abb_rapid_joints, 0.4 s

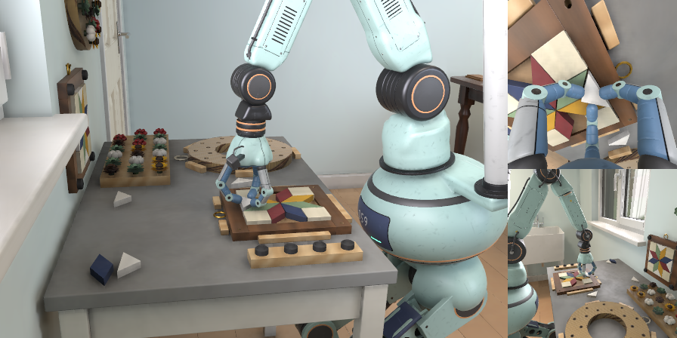R joints -2 13 132 -2 22 70, 334 13 29, 3 0 -100, 41 -91 2, 25, tips 0 -21 133, 17 10 132, -18 10 133. Torso joints 167. Base. Camera 597 993 443, -26 -91 -32, -96 27 1
MoveAbsJ [-2.3,13.0,131.7,-2.0,22.5,69.7], vmax, fine, tool0;
g_MoveTo 24.6;
Set_thumb [0.0,-21.3,132.9];
Set_index [16.9,9.8,132.3];
Set_middle [-17.7,9.7,132.6];
Set_torso [167.3];
Set_base [0.0,0.0,0.0];

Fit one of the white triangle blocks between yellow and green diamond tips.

MoveAbsJ [-2.3,13.5,131.7,-2.0,22.0,69.8], vmax, fine, tool0;
g_MoveTo 9.8;
Set_thumb [0.0,-19.4,132.2];
Set_index [14.9,8.8,131.8];
Set_middle [-15.7,8.7,132.1];
Set_base [-0.1,0.1,0.0];
